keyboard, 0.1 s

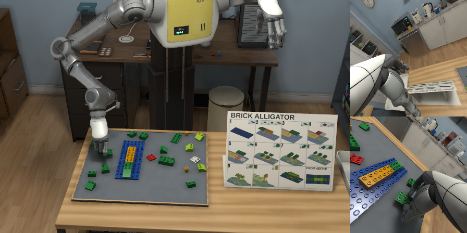R -288 1182 1391, -1 100 0, 15 0 -99, 12, tips 16 31 122, 18 72 123, 7 47 72, -11 44 64. L 325 670 1412, 0 100 0, -36 0 93, 104, tips 9 10 133, 25 -112 135, 6 -113 135, -11 -113 131. Base. Camera 1222, 0 58 81, 100 -1 0

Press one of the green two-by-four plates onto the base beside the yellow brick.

R> d12 r2 w8 q9 x12
